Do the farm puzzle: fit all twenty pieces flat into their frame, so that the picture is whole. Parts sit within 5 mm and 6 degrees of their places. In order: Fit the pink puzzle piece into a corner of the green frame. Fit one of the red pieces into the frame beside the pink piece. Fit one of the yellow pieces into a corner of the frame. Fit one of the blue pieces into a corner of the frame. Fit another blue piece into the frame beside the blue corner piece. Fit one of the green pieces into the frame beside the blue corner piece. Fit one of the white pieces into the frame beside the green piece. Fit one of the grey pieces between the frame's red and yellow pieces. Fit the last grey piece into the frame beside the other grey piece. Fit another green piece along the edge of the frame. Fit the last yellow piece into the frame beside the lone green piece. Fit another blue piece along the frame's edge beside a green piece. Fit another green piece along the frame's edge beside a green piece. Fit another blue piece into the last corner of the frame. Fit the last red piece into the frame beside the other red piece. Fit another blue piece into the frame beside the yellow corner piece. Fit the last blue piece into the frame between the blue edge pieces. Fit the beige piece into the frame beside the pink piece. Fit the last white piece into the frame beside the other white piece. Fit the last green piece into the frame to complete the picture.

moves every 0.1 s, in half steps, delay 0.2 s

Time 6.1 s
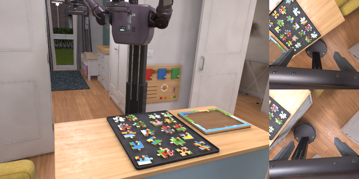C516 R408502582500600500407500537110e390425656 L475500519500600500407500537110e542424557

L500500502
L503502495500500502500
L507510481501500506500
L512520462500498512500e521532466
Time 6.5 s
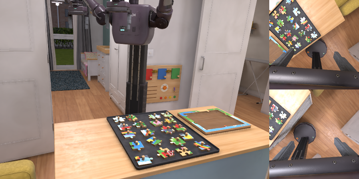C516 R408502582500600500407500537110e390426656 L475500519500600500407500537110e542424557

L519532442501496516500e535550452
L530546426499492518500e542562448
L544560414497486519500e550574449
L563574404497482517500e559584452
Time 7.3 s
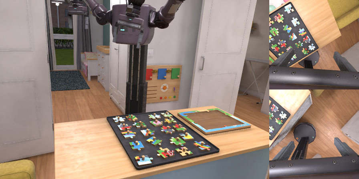C516 R408502582500600500407500537110e390426656 L490521489481598497404482523110e561448541

L680618446494468489500e568580509
L682608470495468485500e561570516
L672592488497472482500e554558521
L650572501499476482500e544546521
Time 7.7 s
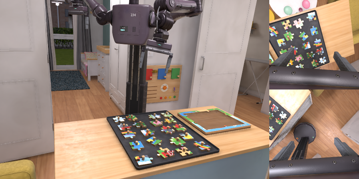C516 R408502582500600500407500537110e390426656 L520544473484598489401484503110e578468541

L617550509500482486500
L575530512500490490500
L534512509499496494500
hold
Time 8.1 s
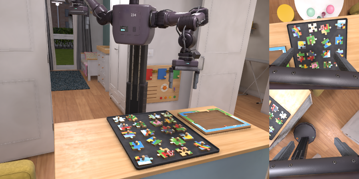C516 R409502582500600500407500537110e390426656 L559565471500599487402497482110e589478546

L496498503
hold
hold
hold
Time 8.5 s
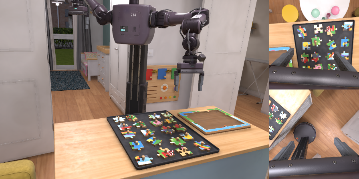C516 R408502582500600500407500537110e390426656 L563566472503599487402500480110e590478547

hold
L499496506
L499494506
hold
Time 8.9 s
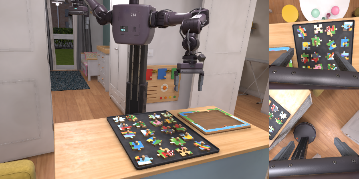C516 R408502582500600500407500537110e390426656 L563566472503599486402500480110e590478547

hold
hold
R501502504 L499500504
R501510504e501508494 L499508504e493514495
R499522504e501520494 L501520504e493526495
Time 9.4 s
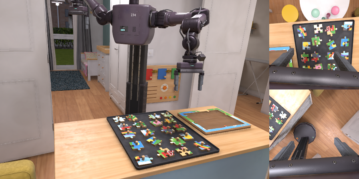C516 R408502582500600500407500537110e390426656 L563566472503599486402500480110e590478547

R498532502e501532494 L501532504e493536495
R498542502e501538492 L498540502e493542495
R498550502e497542492 L498550502e493546495
R499546504e497540492 L500546502e493542495
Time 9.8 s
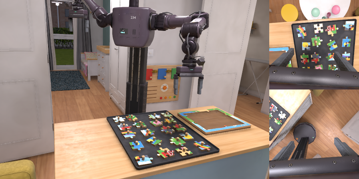C516 R409508582500600500407500537110e389430656 L563572472503599487402500480110e590483547

R499538504e501536494 L501536504e493538495
R499534504e503536495 L499532504e493538495
R501538504e501538494 L499536504e493542495
R501538504e501538494 L499536504e493540495
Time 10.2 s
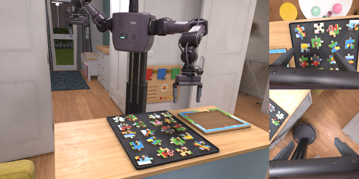C516 R408518582500600500407500537110e389439656 L563582472503599487402500480110e590492547

R499538504e501538494 L498536502e493540495
R498538502e501538494 L498536502e493540495
R498540502e501538494 L500538502e495542495
R499538504e501538494 L500538502e495540497
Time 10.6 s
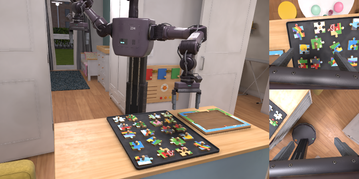C516 R408527582500600500407500537110e389448656 L563591472503599487402500480110e590501547

R501536504e501538496 L501536504e495540497
R501536504e503538495 L499534504e495540497
R499538504e503538493 L499536504e493542495
R498540502e501538494 L498538502e493542495
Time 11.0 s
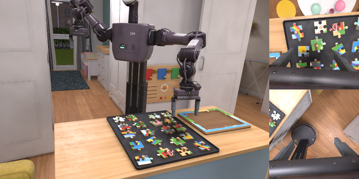C516 R409535582500600500407500537110e389457656 L563600472503599487402500480110e590510547

R498536502e501538494 L498534502e493540495
R498528502e506534497 L498526502e495536497
R499516504e506522497 L500514502e495524497
hold
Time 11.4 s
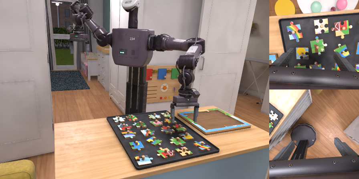C516 R408544582500600500407500537110e389466656 L563608472503599487402500480110e590519547

hold
hold
hold
hold
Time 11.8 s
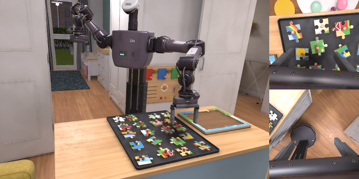C516 R408545582500600500407500537110e390469656 L563609472503599486402500480110e590522547

L492502515500514500460
L485504531502530500460
L481506542502544500460
L474508549504554499500
L471512558504562499500
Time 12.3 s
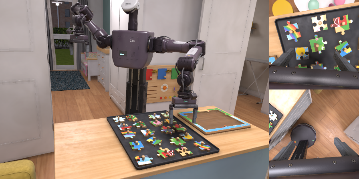C516 R408545582500600500407500537110e390469656 L562610475501599487400500491110e592522548

L469512560504566499460
L470512562506568499460
L470512562506568499466e509496507
L470514562504568497500e505494505
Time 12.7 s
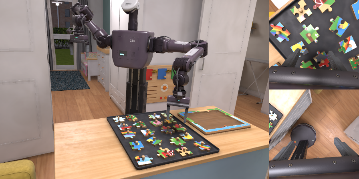C516 R408545582500600500407500537110e390469656 L556612486497599490407501537070e597522553

L470512562502568498500
L470512562504568497500
L470512562503568495500
L471514559501568496500
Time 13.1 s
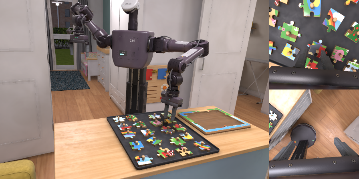C516 R408545582500600500407500537110e390469656 L549616500495600495438500579036e599522555

L471516559501568496500
L473520559501568496500
L475522555499568496500e490500487
L478526548499562496500e488500486
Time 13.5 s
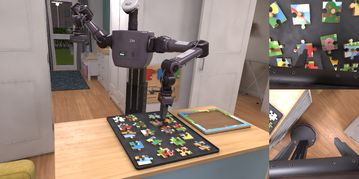C516 R408545582500600500407500537110e390468656 L542619513497600499486500599036e599523555

L482528539500552498500e483502485
L488526526500540498500
L494518513500526498500
L499510506500512500500
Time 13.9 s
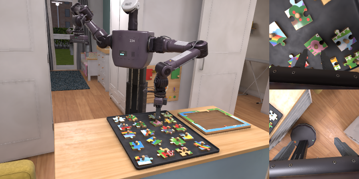C516 R408545582500600500407500537110e390469656 L537625523499600500533500595036e597523553

L500502502500504500500
hold
hold
hold
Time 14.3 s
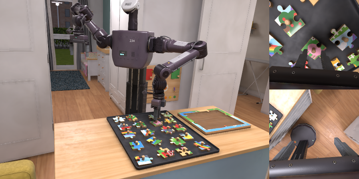C516 R408545582500600500407500537110e390469656 L537628525500600500545500590036e596524552

hold
hold
L502500500
hold
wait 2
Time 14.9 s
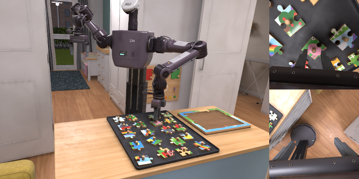C516 R408545582500600500407500537110e390469656 L537628524500600500544500590036e596524552

L498512502
L498524500498500500464
L498526500
L500520502
L500510502
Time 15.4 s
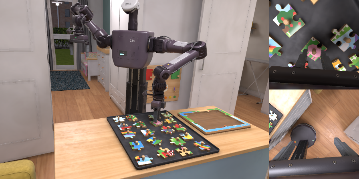C516 R408545582500600500407500537110e390469656 L537631524500600500544500590036e595525551

hold
hold
hold
L500478502
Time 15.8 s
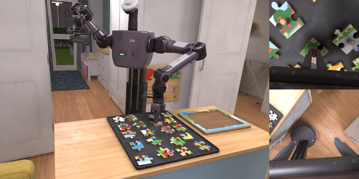C516 R408545582500600500407500537110e390469656 L537634524500600500544500590011e594526550

L504456501500498500500
L521444503500484500500
L541442503500468500500
L574456506502448500500
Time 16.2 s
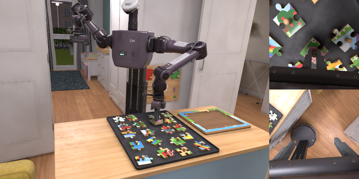C516 R408545582500600500407500537110e390469656 L537629524500600499544501590011e596524552

L603476507502432500500
R502498502 L613490512500426500500
L614498518500426500500
L615500523500426500500
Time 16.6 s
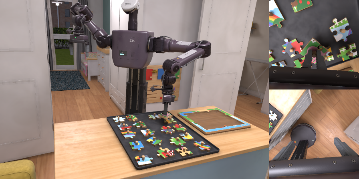C516 R408545582500600500407500537110e390469656 L552620525500600500508500600011e608523565

L614498528500426500500e531516592
L609498533500426500500e527512589
L607500537500426500500e517504578
L609500545502426498500e512490573
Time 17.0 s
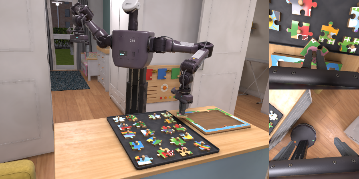C516 R409545582500600500407500537110e390468656 L578620529499600500452500588011e618526586

L605498547500426498500e508484572
L604498550500426498500e505476566
L602498554500426500500e500482563
L599498561500426500500
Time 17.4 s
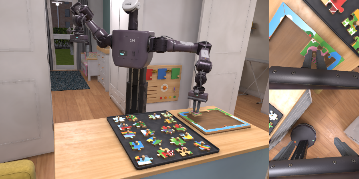C516 R409545582500600500407500537110e390468656 L602620538500600500412500547011e621525605

L596498565500426498500
L593498570500426498500
L589500572500426500500
L586500577500426500500e489488542
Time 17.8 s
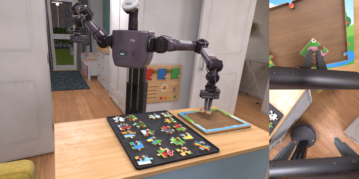C516 R409545582500600500407500537110e390468656 L625620551500600500400500491011e620522619

L582502578500428500500
L568504570500438498500
L552510558500450498500
L535516543500464500500
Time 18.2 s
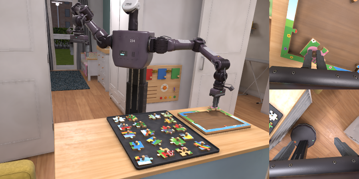C516 R409545582500600500407500537110e390469656 L644620567500600500421500439011e618520629

L520516525500476500500
L506510511500488500500
L501502504
hold
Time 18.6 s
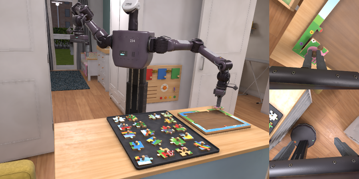C516 R409545582500600500407500537110e390468656 L653624577500600500442500418011e617522633

hold
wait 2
L498500502
L496504503
L496508501
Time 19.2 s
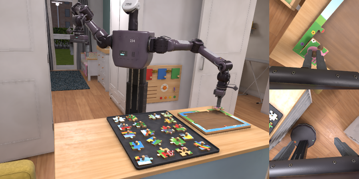C516 R409545582500600500407500537110e390468656 L653624577500600500443500418011e617523633

L496510501
L496510503
L498508502
L498508502
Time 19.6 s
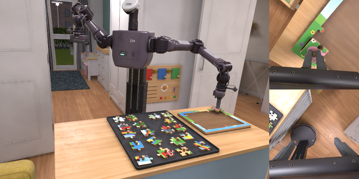C516 R409545582500600500407500537110e390468656 L652626577500600500443500418011e617523632

L498510502
L498510502
L498508502
L498508502
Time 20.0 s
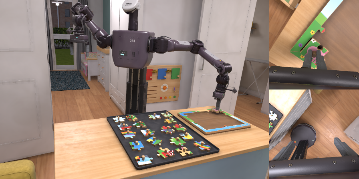C516 R409545582500600500407500537110e390468656 L652629577500600500443500418011e617524632

L500510502
L500510502
L498508502
L498504502
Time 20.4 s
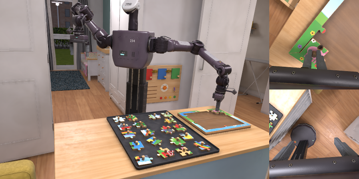C516 R409545582500600500407500537110e390468656 L652631577500600500443500418011e617525631

hold
hold
L500498502500500500525
hold
hold
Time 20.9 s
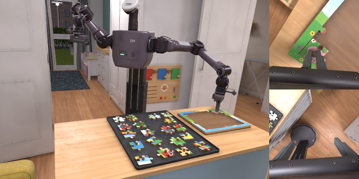C516 R409545582500600500407500537110e390468656 L652632577500600500443500418011e617526631

hold
L498496502
hold
L498498502
